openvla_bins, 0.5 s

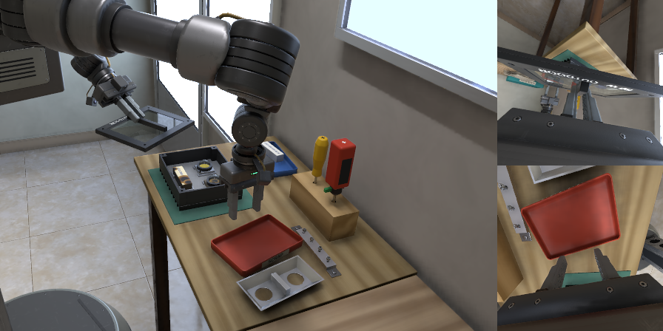R -8 97 1004, -6 86 50, -83 24 -51, 52. L -309 -136 1257, 67 74 -4, 50 -40 76, 11. Base. Camera 658, 6 -86 -50

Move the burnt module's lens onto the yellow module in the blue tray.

89 78 196 129 129 129 121 128 128 128 128 128 128 0 128 128 128
